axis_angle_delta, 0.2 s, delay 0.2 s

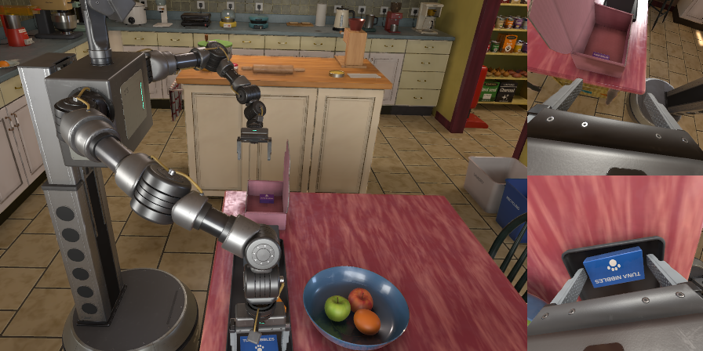R 555 -582 21, 0 0 -100, -100 -10 0, 107. L 511 231 122, 2 -75 -67, -100 -2 0, 110. Base. Camera 553 -1214 832, 0 88 -48, 100 2 3

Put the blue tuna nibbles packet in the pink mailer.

right position: 0.0 0.0 0.1; rotation: -0.40 0.21 0.89 0.1; gripper: 10.2
left position: 0.0 0.0 0.0
base: 0.0 0.0 0.0
